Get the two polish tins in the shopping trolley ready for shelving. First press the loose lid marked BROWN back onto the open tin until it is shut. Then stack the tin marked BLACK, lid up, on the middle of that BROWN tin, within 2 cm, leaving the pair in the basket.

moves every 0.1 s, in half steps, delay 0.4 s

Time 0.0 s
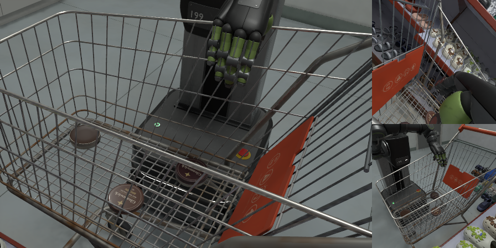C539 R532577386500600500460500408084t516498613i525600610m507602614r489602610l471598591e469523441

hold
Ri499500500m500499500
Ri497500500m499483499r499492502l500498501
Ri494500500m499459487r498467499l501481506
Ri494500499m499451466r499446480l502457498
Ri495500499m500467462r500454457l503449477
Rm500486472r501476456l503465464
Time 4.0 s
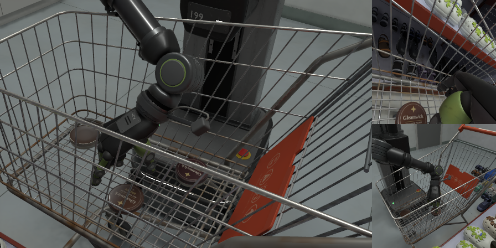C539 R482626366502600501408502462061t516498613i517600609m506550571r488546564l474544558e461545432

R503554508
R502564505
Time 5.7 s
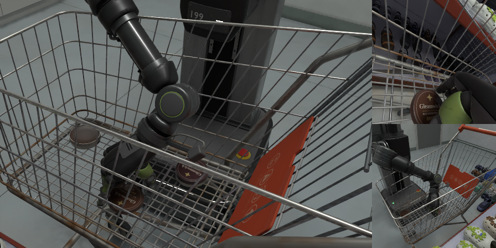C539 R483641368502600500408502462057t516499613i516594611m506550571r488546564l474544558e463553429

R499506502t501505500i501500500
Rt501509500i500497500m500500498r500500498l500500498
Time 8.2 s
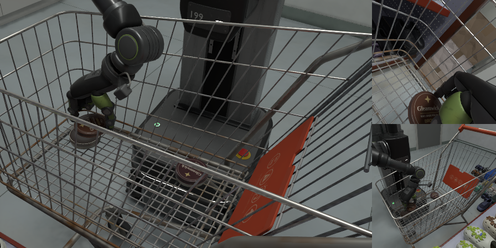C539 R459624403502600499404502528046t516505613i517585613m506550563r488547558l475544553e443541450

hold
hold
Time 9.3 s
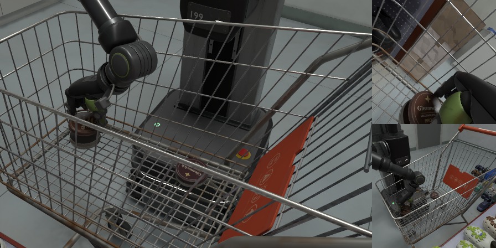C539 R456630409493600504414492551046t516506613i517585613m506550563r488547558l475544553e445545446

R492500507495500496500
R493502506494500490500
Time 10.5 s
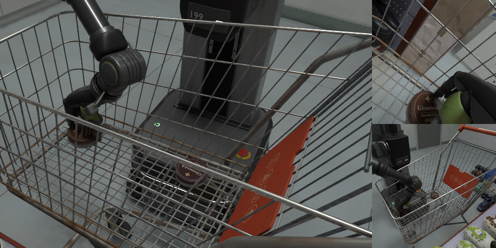C539 R454637410500600497416502555046t516505613i517586612m506550563r488547558l474544553e441547449

Rt500494501i500513497m500500504r500500502
Rt501496501i500513497m500500505r500500503
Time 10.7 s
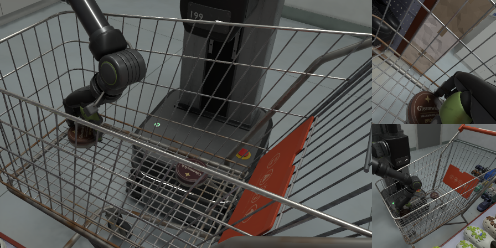C539 R454637410500600497416502555048t515504613i517587612m506550563r488547558l474543553e441547449

Rm500500505r500500503l500500501
Rm500500504r500501503l500500501
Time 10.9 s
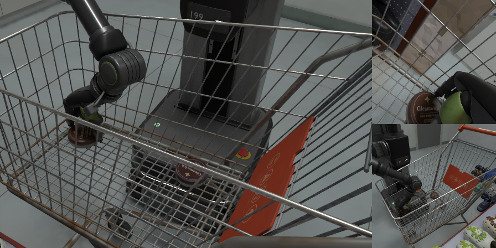C539 R454637411500600497416502555049t515503613i517587612m506550563r488547558l474543553e441547449

R503488499r500499503l500500504
R506474496503500499500
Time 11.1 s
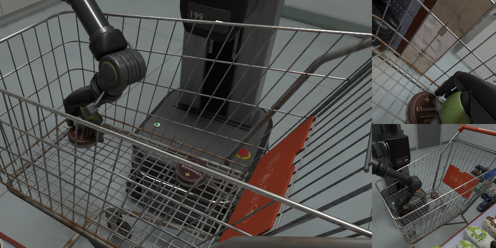C539 R454637411500600498416502555055t515499613i517591612m506550564r488547558l474543554e441547449

R507468494
R504474497t500501500i500499501r500500501l500501501
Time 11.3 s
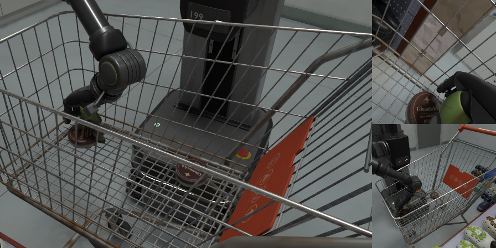C539 R454637411500600498416502555060t516498613i517599609m506550568r488547560l474543554e441547449

R500486500502500501500t500507500i500494502
Rt500512500i500490503
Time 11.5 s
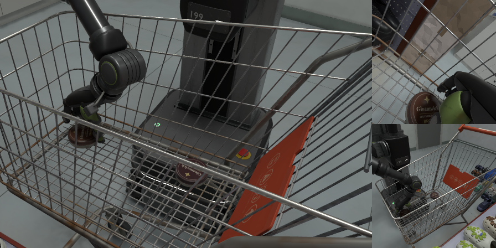C539 R454637410500600498416502555061t516498614i517600609m506550570r488547562l474543555e441547449

hold
R503500499t500509499i500490502
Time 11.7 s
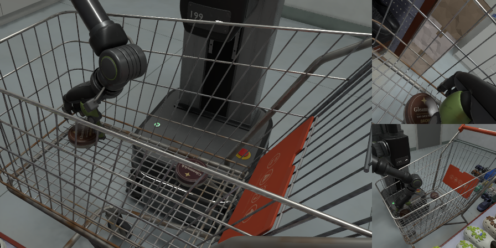C539 R455633410501600499416502555061t516498614i517600609m506550570r488546563l474543558e441545450

R503502499t500509500i500489502
Rt500510500i500489501
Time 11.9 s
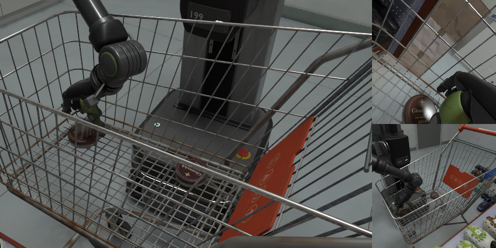C539 R455632410501600499416501555058t516500614i517598610m506550570r488546564l474544558e441545450

R500502500t500510500i500489501
Rt500508500i500495500
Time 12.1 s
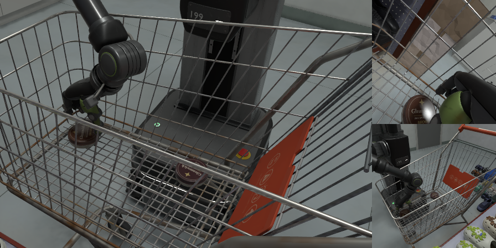C539 R455632410501600499416501555047t516508614i517591611m506550570r488546564l474544558e441545450

R502502501t500507500i500496500
Rt500498500
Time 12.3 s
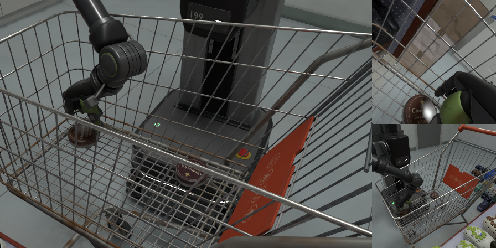C539 R455632410501600499416501555040t516512613i517586613m506550570r488546564l474544558e441545450

R502506501t501510497i502486499m500500499r500500498l500500499
R500510500t500502500i500501500m500500501r501500500l500499500
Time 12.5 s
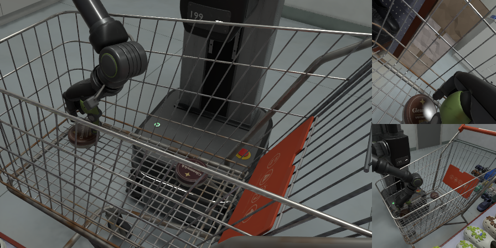C539 R455632410501600499416501555029t516518614i517577613m506550570r488546564l474544558e441545450

R500516500r501500500l500499500
R501518503r500500501
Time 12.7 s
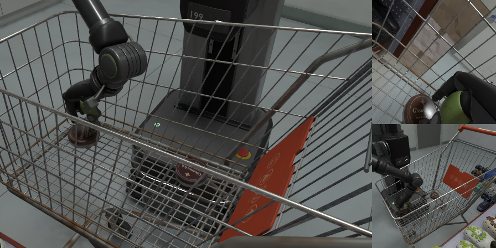C539 R455633410501600499416501555024t516522614i517575613m506550570r488546564l474544558e441545450

R503518504
R504522506l500501500
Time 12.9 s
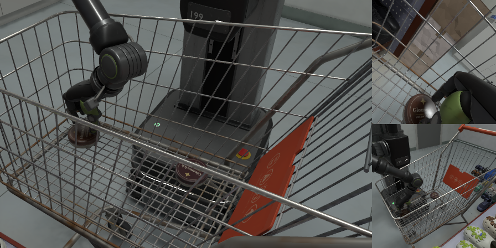C539 R455633410501600499416501555022t517523613i518572613m506550570r488546563l474544558e441545450

R504530506i500503500
R503536508t499497500i499503500
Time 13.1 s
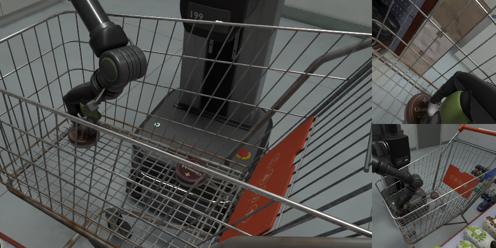C539 R455635410501600499417501555018t517526613i518571613m506550571r488546563l474543558e441546449

R501538507
R500536509t499495501
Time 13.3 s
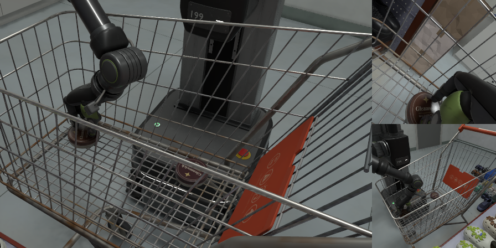C539 R455635410500600498417501555019t517526613i518573613m506550571r488546564l474543558e441546449

R498528508t499494502
R497516505
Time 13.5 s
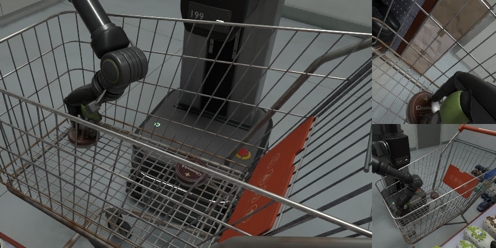C539 R455636410501600497416502555018t517528613i518574613m506550571r488546564l474544558e441546449

R498506504t499493502
R499500502t498493502
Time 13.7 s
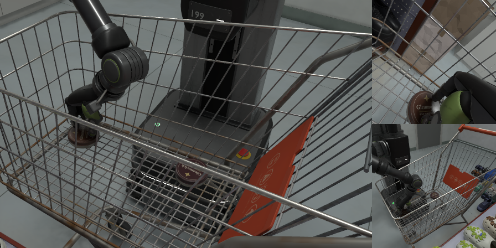C539 R455636410500600496416502555018t517528612i517575613m506550571r488546564l474544558e441547449

R500488500
R501476498i500499500
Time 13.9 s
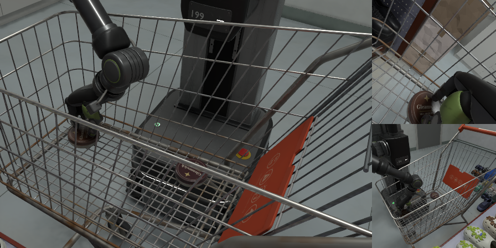C539 R455636410500600497416502555018t517528612i517575613m506550571r488546564l474544558e441547449

R501476498t500500501
R502488501t501503499
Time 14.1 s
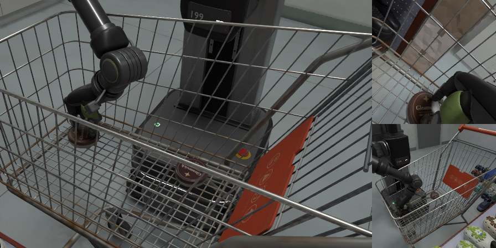C539 R455636410501600498416502555020t517527613i517576613m506550571r488546564l474544558e441546449

Rt501504499
hold
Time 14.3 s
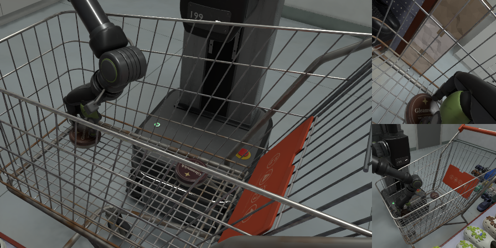C539 R455635410501600499417502555025t516522614i517576613m506550571r488546564l474544558e441546449

Rt500500499i500501500
R504488497500506500500t500494500i499506500
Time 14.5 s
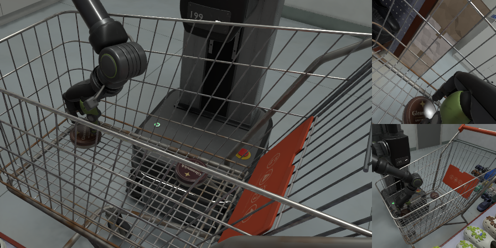C539 R455632410501600499416501555026t515521614i517576613m506550571r488546564l474544558e441545450

R507474494500512500500t500488500i499511499
R517468484500528500500t500484500i499516498
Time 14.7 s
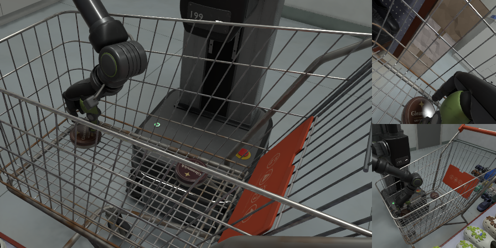C539 R455632410501600499416501555022t516524614i517576613m506550571r488546564l474544558e441545450

R526470473500546500500t500481500i500518497
R538476462500558500500t500483500i500516496
R542484458500560500500
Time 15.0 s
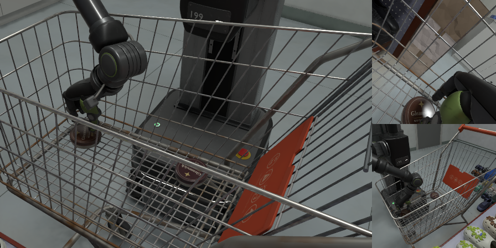C539 R455631410501600499417501556024t516523613i517577613m506550571r488546564l474544558e441544450

R543490456500560500500
R543494456500558500500
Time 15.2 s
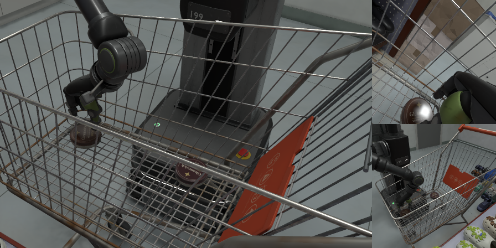C539 R456628408501600499422501563036t516515613i517584613m506550571r488546564l474544558e442544449

R545496457500558500500
R547498462500560500500
